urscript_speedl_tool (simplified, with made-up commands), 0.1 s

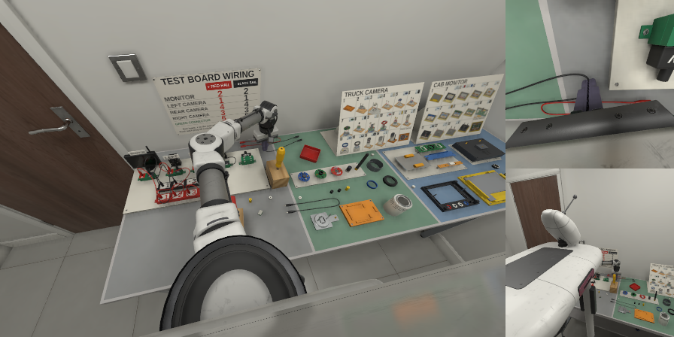R 62 646 635, 0 100 0, -92 0 -39, 1. Base. Head -11 52. Camera 658, 0 79 61, 100 0 0

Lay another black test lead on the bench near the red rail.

speedl(in_tool([0.004, -0.007, -0.120, 0.00, 0.00, 0.00]), a=5)
rq_move(255)
set_base([0.000, 0.000, 0.00])
set_head([0.00, 0.00])
